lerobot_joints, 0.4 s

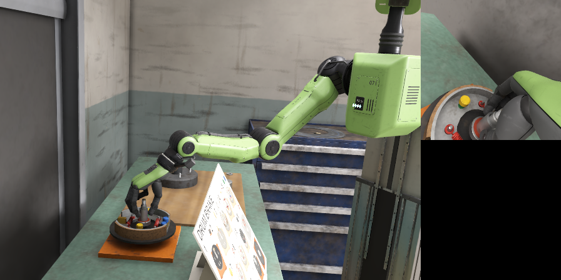R joints 43 6 56 -60 8, 720 -226 919, 4 1 -100, 98 -18 3, 22, tips 14 30 124, 23 66 125, 5 66 125, -10 44 56. Torso joints 778. Base. Camera 1133 757 1380, -52 -83 -22, -85 52 6
{"j1.pos": 43.4, "j2.pos": 5.9, "j3.pos": 55.5, "j4.pos": -60.3, "j5.pos": 8.2, "grip.pos": 22, "thumb_x.pos": 14.5, "thumb_y.pos": 29.8, "thumb_z.pos": 123.7, "index_x.pos": 23.5, "index_y.pos": 66.2, "index_z.pos": 124.9, "middle_x.pos": 5.3, "middle_y.pos": 66.5, "middle_z.pos": 125.1, "ring_x.pos": -9.9, "ring_y.pos": 43.6, "ring_z.pos": 55.5, "t1.pos": 777.6, "forward.pos": 0.0, "left.pos": 0.0, "turn_left.pos": 0.0}

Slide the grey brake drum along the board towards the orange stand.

{"j1.pos": 44.9, "j2.pos": 6.2, "j3.pos": 61.6, "j4.pos": -67.9, "j5.pos": 8.0, "grip.pos": 45, "thumb_x.pos": 14.5, "thumb_y.pos": 14.9, "thumb_z.pos": 123.7, "index_x.pos": 23.5, "index_y.pos": 78.4, "index_z.pos": 124.9, "middle_x.pos": 6.3, "middle_y.pos": 78.8, "middle_z.pos": 125.1, "ring_x.pos": -9.9, "ring_y.pos": 40.3, "ring_z.pos": 62.0, "t1.pos": 777.6, "forward.pos": 0.0, "left.pos": 0.0, "turn_left.pos": 0.0}
